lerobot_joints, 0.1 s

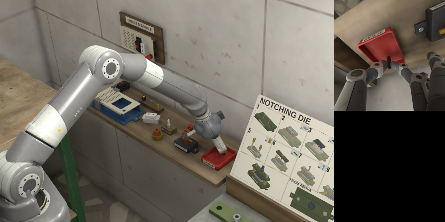R joints -16 56 -12 79 0 28 -77, 806 83 51, 38 -5 -93, 25 97 5, 3, tips 0 -15 175, 30 98 175, 0 11 177, -30 95 176. Torso joints 878. Base. Camera -141 -1206 1350, 40 71 -58, 84 -53 -6
{"j1.pos": -16.1, "j2.pos": 55.7, "j3.pos": -11.9, "j4.pos": 79.3, "j5.pos": 0.2, "j6.pos": 28.2, "j7.pos": -77.2, "grip.pos": 2, "thumb_x.pos": 0.0, "thumb_y.pos": -14.8, "thumb_z.pos": 175.4, "index_x.pos": 30.3, "index_y.pos": 97.7, "index_z.pos": 175.5, "middle_x.pos": 0.0, "middle_y.pos": 11.0, "middle_z.pos": 177.5, "ring_x.pos": -30.3, "ring_y.pos": 94.5, "ring_z.pos": 176.4, "t1.pos": 878.4, "forward.pos": 0.0, "left.pos": 0.0, "turn_left.pos": 0.0}

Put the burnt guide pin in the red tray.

{"j1.pos": -16.3, "j2.pos": 55.7, "j3.pos": -11.9, "j4.pos": 79.9, "j5.pos": 0.3, "j6.pos": 27.9, "j7.pos": -77.0, "grip.pos": 0, "thumb_x.pos": 0.0, "thumb_y.pos": -14.3, "thumb_z.pos": 175.0, "index_x.pos": 30.3, "index_y.pos": 96.8, "index_z.pos": 175.4, "middle_x.pos": 0.0, "middle_y.pos": 9.5, "middle_z.pos": 177.0, "ring_x.pos": -30.3, "ring_y.pos": 95.1, "ring_z.pos": 175.7, "t1.pos": 878.3, "forward.pos": -0.2, "left.pos": 0.0, "turn_left.pos": 0.0}
